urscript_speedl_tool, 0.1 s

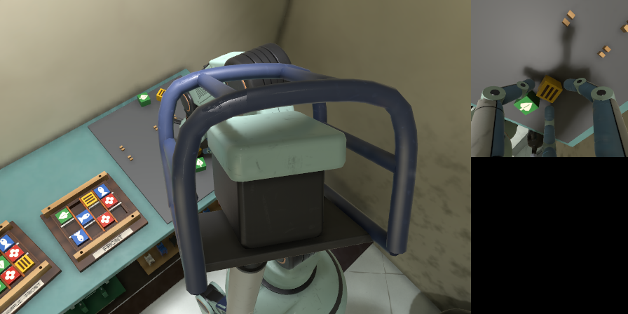R 5 1087 673, 0 100 0, 69 0 73, 54, tips 0 -35 146, 30 17 146, -30 17 146. Base. Camera 1132, 11 85 51, 99 -12 0

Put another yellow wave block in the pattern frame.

speedl(in_tool([0.003, -0.001, 0.024, 0.00, 0.00, 0.00]), a=5)
rq_move(158)
set_thumb([0.000, 0.000, 0.000])
set_index([0.000, 0.000, 0.000])
set_middle([0.000, 0.000, 0.000])
set_base([0.000, 0.000, 0.00])
